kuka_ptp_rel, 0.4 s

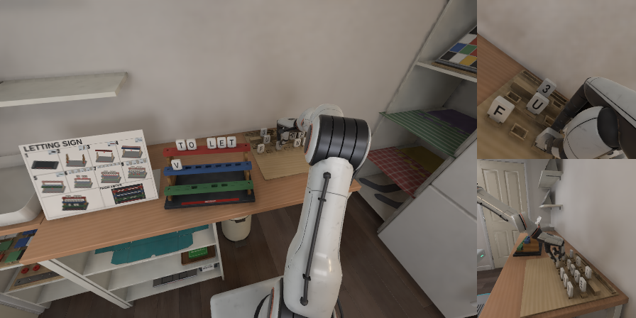R joints 30 35 83 43 33 -77, 773 -280 69, 18 0 -98, 98 1 18, 0, tips 21 51 177, 23 79 179, 9 61 96, -14 57 86, -30 57 77. Torso joints 463. Base. Camera 24 135 677, 73 -18 -66, -23 -97 0

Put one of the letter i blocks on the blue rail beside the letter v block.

PTP_REL {A1 -0.75, A2 -5.36, A3 -2.94, A4 -12.14, A5 5.93, A6 11.35}
SET_middle({middle_x 0.1, middle_y 1.1, middle_z -2.7})
SET_ring({ring_x -0.8, ring_y 0.6, ring_z -2.7})
SET_little({little_x 0.1, little_y 0.2, little_z -1.3})
